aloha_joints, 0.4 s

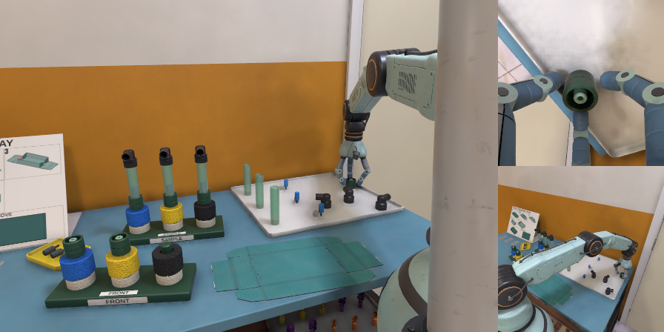R joints 36 72 39 4 64 -54, 548 -417 33, 0 0 -100, 96 29 0, 44, tips 0 -30 147, 26 15 146, -26 15 147. Torso joints 307. Base. Camera -154 449 406, 82 -50 -28, -53 -85 -3
[0.635, 1.264, 0.688, 0.061, 1.116, -0.950, 0.31, 0.000, -0.030, 0.147, 0.026, 0.015, 0.146, -0.026, 0.015, 0.147, 0.307, 0.000, 0.000, 0.000]

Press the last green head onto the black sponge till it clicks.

[0.635, 1.264, 0.688, 0.061, 1.116, -0.950, 0.20, 0.000, -0.019, 0.147, 0.020, 0.012, 0.146, -0.019, 0.010, 0.147, 0.307, 0.000, 0.000, 0.000]
